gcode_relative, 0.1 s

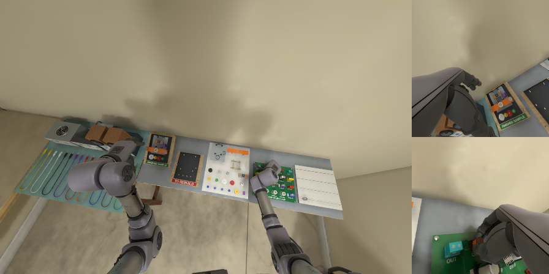R 390 -421 39, 6 -7 -100, 56 -82 9, 8, tips 15 36 123, 21 59 125, 5 58 125, -12 43 56, -28 40 51. L 428 263 373, 7 6 -100, -99 15 -6, 96, tips 15 12 123, 26 -105 124, 5 -106 125, -16 -106 122, -40 -102 103. Base. Head -6 64. Camera 221 -7 930, 43 -4 -90, -10 -100 0

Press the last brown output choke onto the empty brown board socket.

T1 G91 G1 X-1.1 Y0.1 Z-0.7 A0.0 B0.0 C0.0 S0.0
